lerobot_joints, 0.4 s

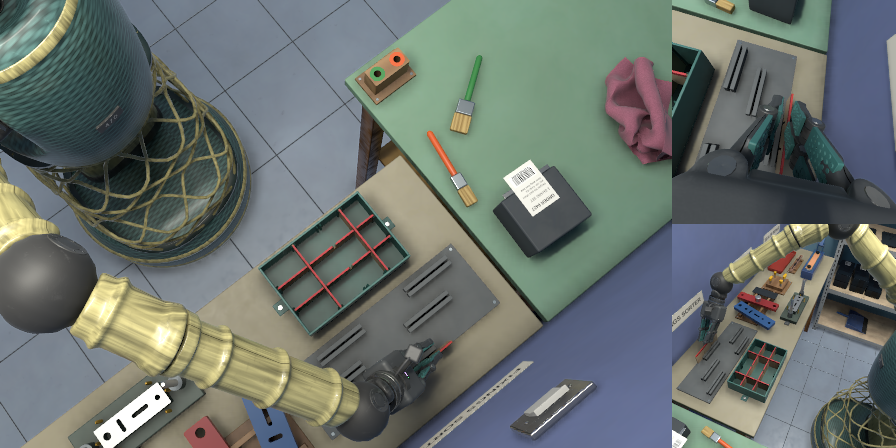R joints 129 -1 16 77 34 -42 89, 919 59 113, 15 59 -79, 97 -24 0, 14. Torso joints 583. Camera 813 -39 1343, -13 14 -98, 75 67 -1
{"j1.pos": 128.8, "j2.pos": -0.7, "j3.pos": 15.9, "j4.pos": 76.9, "j5.pos": 34.5, "j6.pos": -42.5, "j7.pos": 88.9, "grip.pos": 12, "t1.pos": 583.5}

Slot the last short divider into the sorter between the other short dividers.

{"j1.pos": 125.6, "j2.pos": -1.2, "j3.pos": 15.1, "j4.pos": 71.6, "j5.pos": 32.0, "j6.pos": -47.4, "j7.pos": 87.4, "grip.pos": 13, "t1.pos": 583.5}
